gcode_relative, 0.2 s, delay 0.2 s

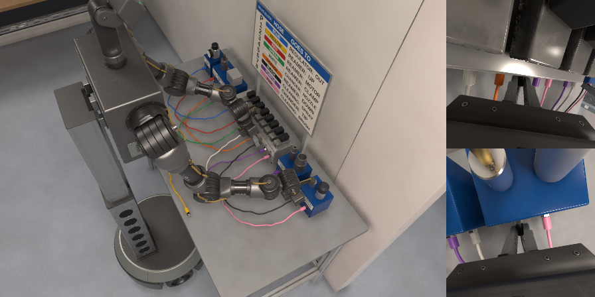R 546 -406 57, 31 0 -95, 0 -100 0, 13. L 544 -78 56, 25 -43 -86, 1 -89 45, 14. Base. Camera -50 -907 1437, 26 51 -82, 89 -45 0

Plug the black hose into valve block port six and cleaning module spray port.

T1 G91 G1 X1.5 Y-0.1 Z0.0 A0.0 B0.0 C0.0 S0.0
T2 G91 G1 X0.4 Y0.2 Z0.0 A0.0 B0.0 C0.0 S0.0
